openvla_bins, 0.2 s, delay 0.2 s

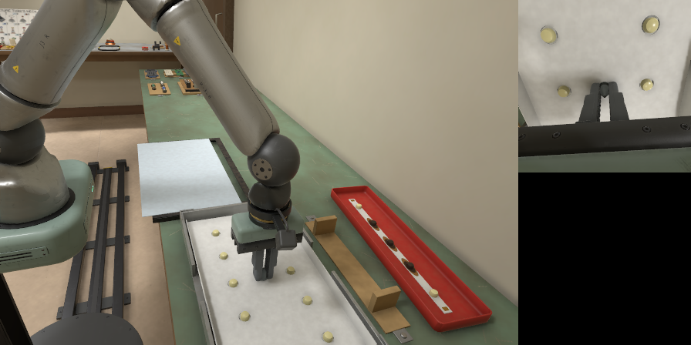R 7 177 593, -6 87 48, -94 10 -31, 10. Base. Camera 461, 6 -87 -48

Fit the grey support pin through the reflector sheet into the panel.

128 128 128 127 128 128 61 128 128 128
